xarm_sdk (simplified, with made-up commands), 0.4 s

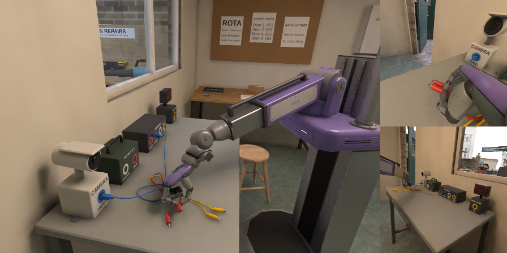R 686 322 26, -9 44 -89, 98 19 0, 0, tips 18 37 104, 20 56 103, 7 33 79, -9 30 71, -17 30 63. Base. Camera 733 864 514, -13 -92 -37, -99 13 3
arm.set_servo_cartesian([686.0, 322.4, 25.9, -179.9, -26.9, 101.1])
arm.set_gripper_position(0)
arm.move_thumb(18.0, 36.9, 104.1)
arm.move_index(19.5, 56.5, 102.9)
arm.move_middle(6.5, 33.3, 79.5)
arm.move_ring(-8.6, 29.6, 71.4)
arm.move_little(-17.5, 30.4, 63.4)
base.move(0.0, 0.0, 0.0)

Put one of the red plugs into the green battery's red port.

arm.set_servo_cartesian([702.0, 275.0, 55.7, -179.9, -27.0, 101.1])
arm.move_thumb(17.9, 38.9, 101.8)
arm.move_index(19.9, 54.2, 101.8)
arm.move_middle(6.5, 33.2, 78.7)
arm.move_ring(-8.7, 29.5, 70.0)
arm.move_little(-16.9, 30.4, 63.7)
base.move(0.1, 0.0, 0.0)
